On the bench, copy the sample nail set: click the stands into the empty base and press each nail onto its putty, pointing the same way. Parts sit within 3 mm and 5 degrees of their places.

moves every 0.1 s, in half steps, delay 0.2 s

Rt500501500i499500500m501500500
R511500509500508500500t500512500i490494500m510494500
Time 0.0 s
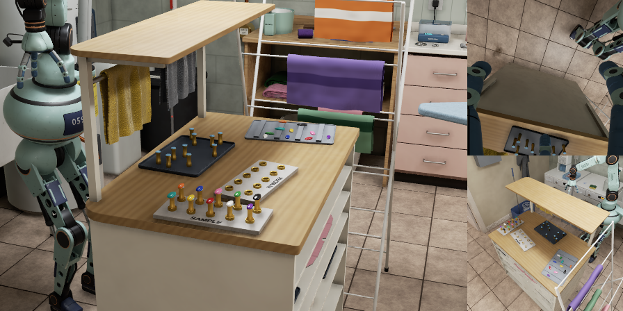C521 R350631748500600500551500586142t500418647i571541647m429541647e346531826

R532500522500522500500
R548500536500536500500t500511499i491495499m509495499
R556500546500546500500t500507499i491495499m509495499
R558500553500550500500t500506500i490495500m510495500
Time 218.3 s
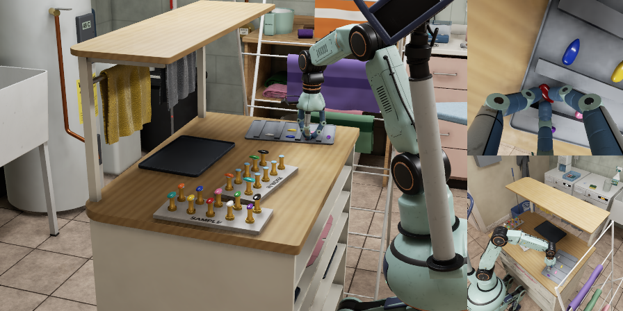C521 R562684772500600500533500595010t500487646i512506647m489507646e594590698

R502502501500450500500
R502500501500440500500
R502500501500438500500m501501500
R502500501500438500500
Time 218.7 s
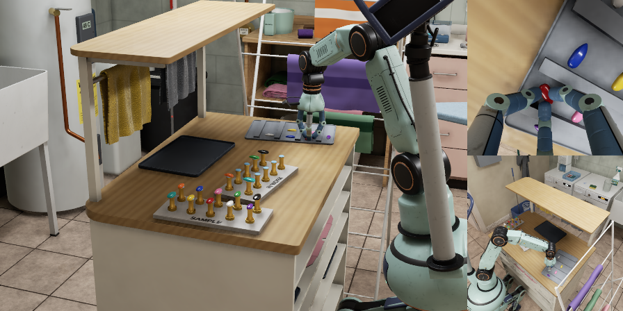C521 R562684772500600500514500599012t500486647i512507647m488506647e594590698

R502500501500438500500i499500500m502501500
R502502501500438500500i499499500
R502502501500436500500
R499500502500438500500m502499499
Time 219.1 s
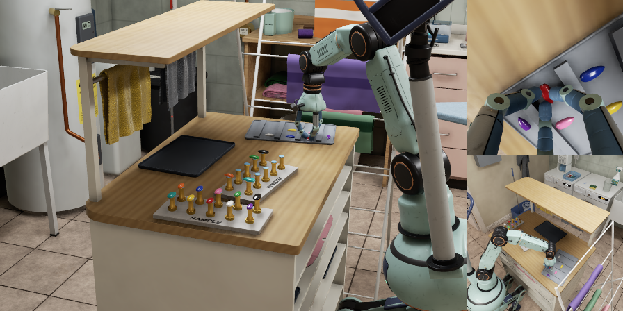C521 R562684773500600500467500594012t500486647i512507647m488507647e594590698

R497500503500438500500i499498500
R497502503500436500500m501498499
R497502503500438500500i499499499
R497500503500438500500t500501499i499500499m500499499
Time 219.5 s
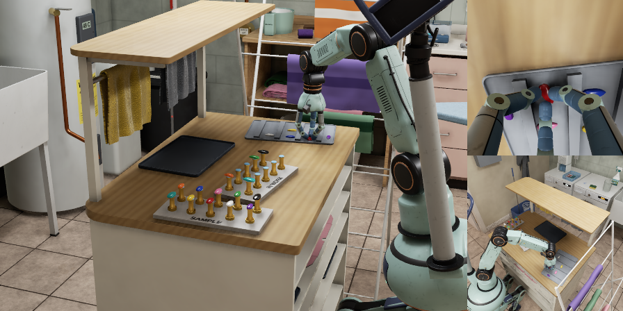C521 R562684773500600500431500573012t500486647i512507647m489507647e594590698

R497500503498436499500
R499500502500438500500
R501502503500438500500i500501501m501502501
R502500501500438500500i500502501m501503501
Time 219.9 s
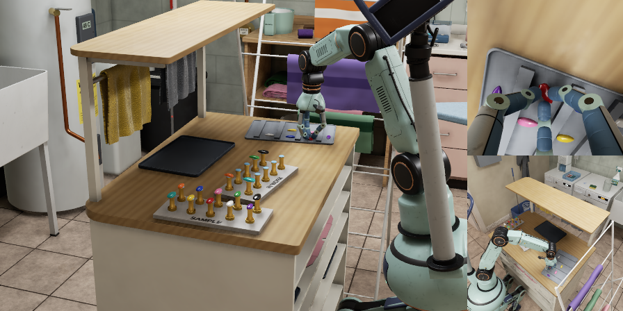C521 R562684774500600500404500527011t500486647i512506646m488506646e593590699

R502500501500438500500m502503501
R504502500500438500500m502503500
R506502502500442500500i500500499m503501499
R504500502500464500500i500499499m503499499
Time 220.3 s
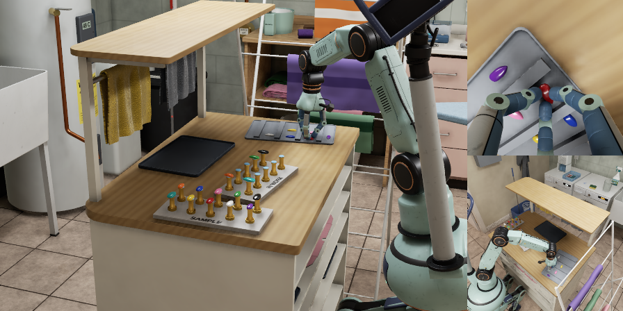C521 R562684774500600500402500480012t500487646i512508647m488508647e593590699

Ri500498499m502497498
R500496500500498500500i499497499m500495498
R498488499
R500480500i499499500m498498500
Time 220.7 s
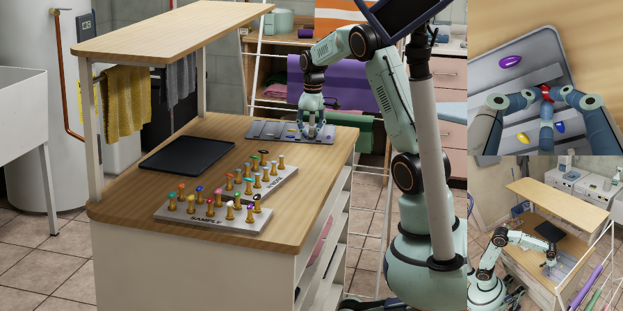C521 R563684774500600500411500453011t500487646i512507646m489508647e594590699

R502478501500498500500i500501500m499501501
R514480504500490500500m499502501
R526484505500482500500
R541490507500476500500i500501501
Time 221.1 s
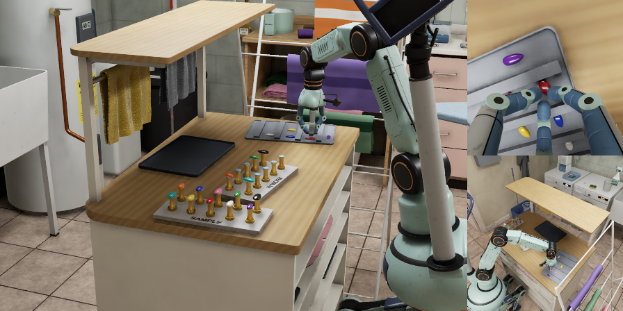C521 R563681774500600500412500453010t500487646i512505646m489505646e594590698

R549494508500472500500
R549496508500472500500
R543498507500476500500
R534498506501480498500
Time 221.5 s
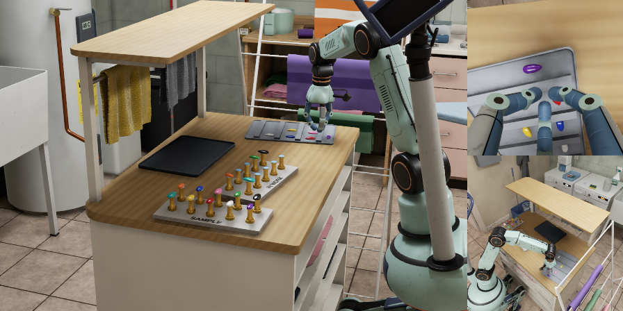C521 R571678775499600500421500438011t500487646i512507647m488506646e597588697

R527498503501484498500
R514500502
R504500502500498500500
R500500500
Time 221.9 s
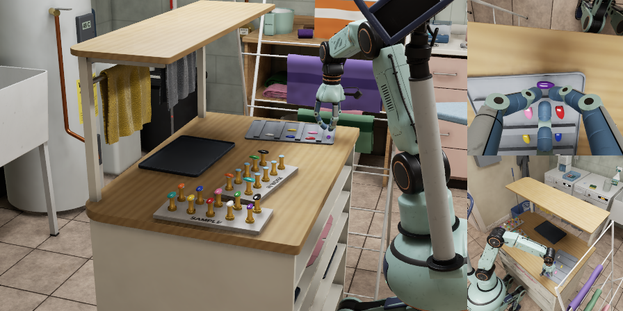C521 R579678777500600500432500426011t500487646i512507647m488506646e599587697

hold
R500502500
R500512500
R500522500500502500500
R499524497500504500500
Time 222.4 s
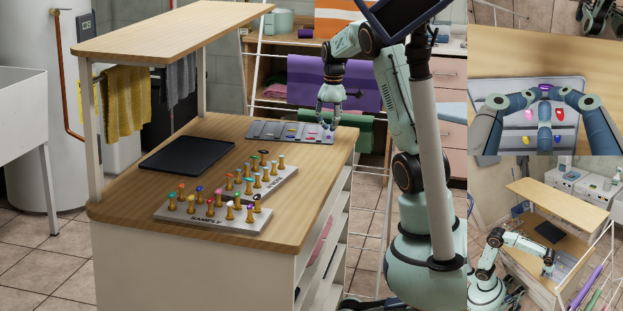C521 R579678777500600500433500426011t500487646i512507647m488506646e599587697

R499522497
R500518500
R500514500
R500508500
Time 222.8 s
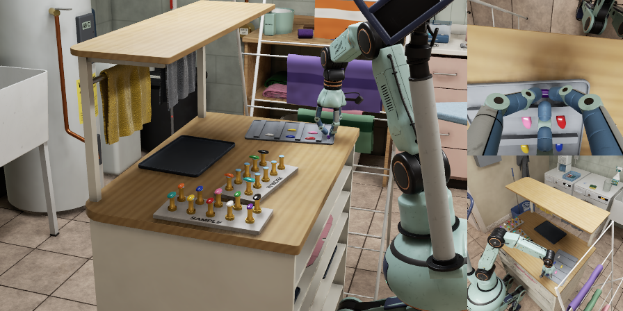C521 R579683777500600500432500427011t500487646i512507647m488506646e599588698

R500502500500504500500
R500500500500526500500i500500499
R498498499500548500500
R496498498498556499500t500499501
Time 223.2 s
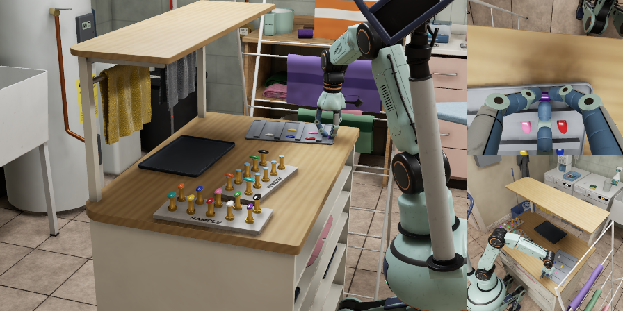C521 R579684777500600500431500427011t500487646i512507647m488506646e598588699

R496500500498556499500
R496502500500558500500i500500501
R496502498500558500500
R496500498500558500500
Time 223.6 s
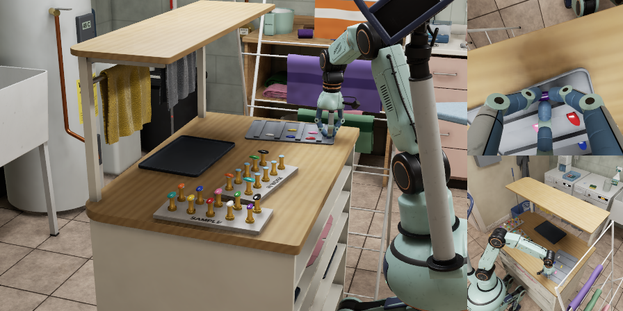C521 R579684777500600500408500460011t500487647i512507646m488506646e598589699

R496500500500558500500
R496500498500558500500
R499502497500558500500
R503500499500558500500
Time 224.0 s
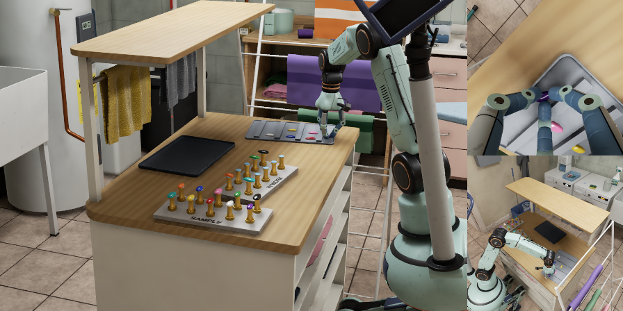C521 R578684776500600500400500504011t500486647i512507647m488506646e598589699

R503500499500556500500t500500499
R503500497500558500500
R503498497500558500500
R503498497500558500500i500501499
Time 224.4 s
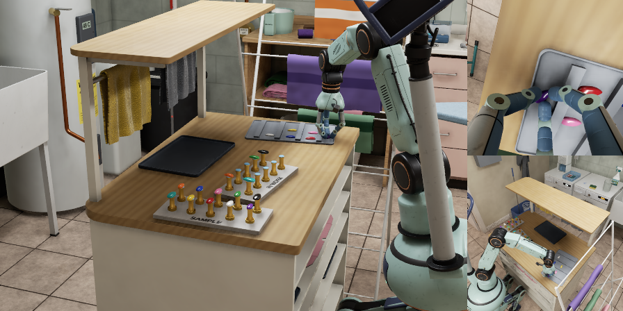C521 R578684776500600500411500546011t500486647i512507647m488506646e598589699

R503500497500554500500
R503500499500534500500t500500501
hold
R500494500i500500501
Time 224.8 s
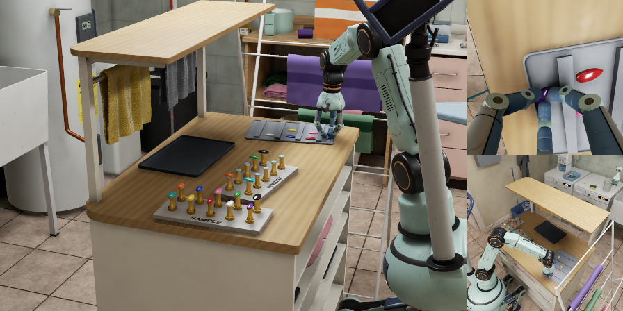C521 R579684775500600500439500579011t500486646i511507646m488506646e598588698

R500488500
R500482500
R499476502
R489464506
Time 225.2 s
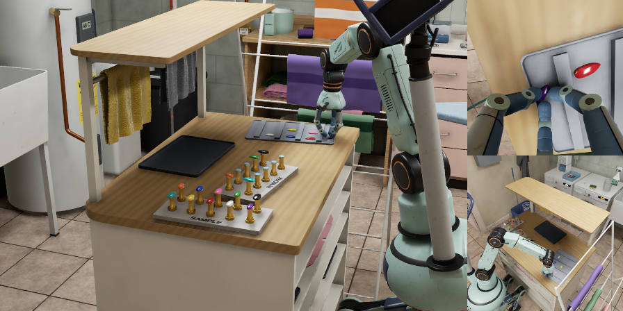C521 R579683775500600500443500582011t500486647i512507646m488506646e598588697

R477454512
R469454517
R466460518
R469470515
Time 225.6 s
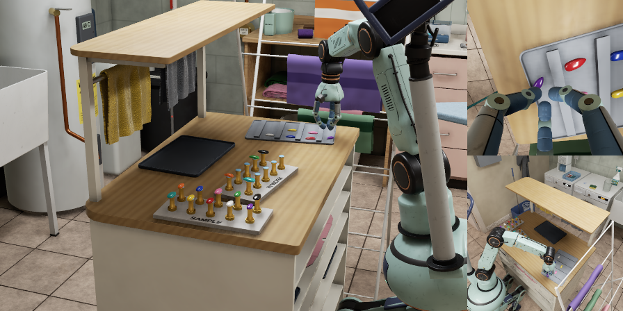C521 R576675777500600500443500582011t500486647i511507647m488506646e599587697

R480478511
R489488506
hold
hold
